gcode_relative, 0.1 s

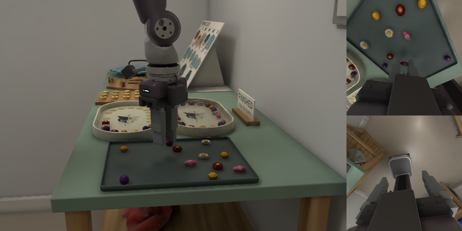R 333 -106 234, 0 0 -100, 0 -100 0, 94. L 380 414 52, 1 0 -100, -27 -96 -1, 22. Base. Camera 708 -193 304, -43 86 -28, 89 45 -1

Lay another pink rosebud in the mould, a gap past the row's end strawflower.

T2 G91 G1 X-19.6 Y11.6 Z0.0 A0.0 B0.0 C3.0 S20.9
